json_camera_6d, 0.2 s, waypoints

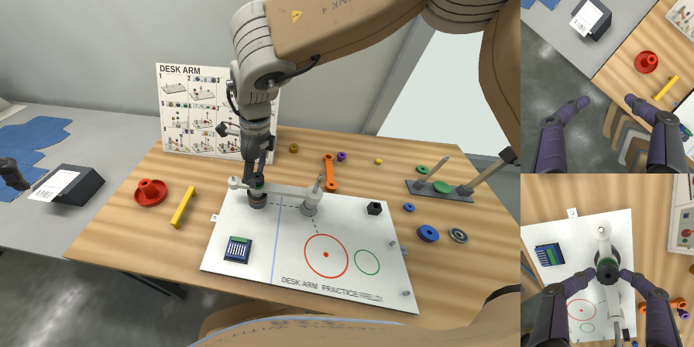R -10 6 485, 0 65 76, 36 -71 61, 34, tips 0 -25 146, 0 26 147. L -419 32 296, -16 44 88, 84 -41 36, 52, tips 0 34 146, 0 -34 146. Base. Head -13 49. Camera 1322, 0 -66 -75
{"right": {"position": [-0.010, 0.006, 0.485], "rotation": [-0.934, -0.269, 0.235, 0.357, -0.706, 0.611], "gripper": 0.034, "thumb": [0.000, -0.025, 0.146], "index": [0.000, 0.026, 0.147]}, "left": {"position": [-0.419, 0.032, 0.296], "rotation": [-0.521, -0.799, 0.301, 0.838, -0.412, 0.357], "gripper": 0.052, "thumb": [0.000, 0.034, 0.146], "index": [0.000, -0.034, 0.146]}, "base": [0.000, 0.000, 0.000], "head": [-0.222, 0.849]}

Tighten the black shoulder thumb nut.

{"right": {"position": [-0.010, 0.007, 0.485], "rotation": [-0.939, -0.260, 0.227, 0.345, -0.709, 0.615], "gripper": 0.017, "thumb": [0.000, -0.020, 0.146], "index": [0.000, 0.025, 0.147]}, "left": {"position": [-0.419, 0.032, 0.296], "rotation": [-0.520, -0.799, 0.301, 0.838, -0.411, 0.358], "gripper": 0.052, "thumb": [0.000, 0.035, 0.146], "index": [0.000, -0.034, 0.146]}, "base": [0.000, 0.000, 0.000], "head": [-0.221, 0.849]}
